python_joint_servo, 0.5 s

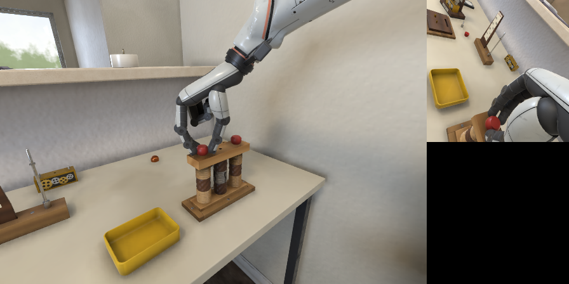R joints 14 -6 109 16 69 -88, 549 4 178, 1 -1 -100, 75 67 0, 19, tips 21 45 176, 34 87 178, 9 84 178, -14 60 80, -31 59 72. Torso joints 347. Base. Camera 186 276 360, 72 -60 -36, -65 -76 -1
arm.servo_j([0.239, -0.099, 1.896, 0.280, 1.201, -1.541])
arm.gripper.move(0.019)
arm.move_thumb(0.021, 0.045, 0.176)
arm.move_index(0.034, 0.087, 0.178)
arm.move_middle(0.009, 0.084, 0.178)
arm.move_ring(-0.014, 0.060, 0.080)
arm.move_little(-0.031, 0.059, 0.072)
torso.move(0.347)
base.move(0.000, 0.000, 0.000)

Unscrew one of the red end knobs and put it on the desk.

arm.servo_j([0.248, 0.203, 1.546, 0.024, 1.887, -2.468])
arm.gripper.move(0.004)
arm.move_thumb(0.023, 0.061, 0.172)
arm.move_index(0.032, 0.077, 0.175)
arm.move_middle(0.009, 0.077, 0.175)
arm.move_ring(-0.014, 0.061, 0.079)
arm.move_little(-0.030, 0.058, 0.073)
